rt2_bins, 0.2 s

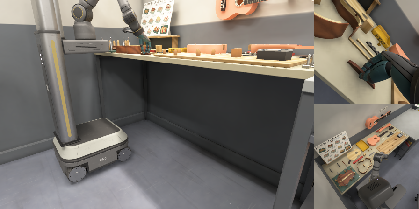R 294 -345 816, 0 0 -100, 100 2 0, 4, tips 13 31 105, 18 48 106, 3 48 106. Base. Camera -372 -1310 877, 58 75 -32, 79 -62 -1

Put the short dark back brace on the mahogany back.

0 128 128 136 128 128 128 255 128 128 128 127 126 128 128 127 128 128 128 128
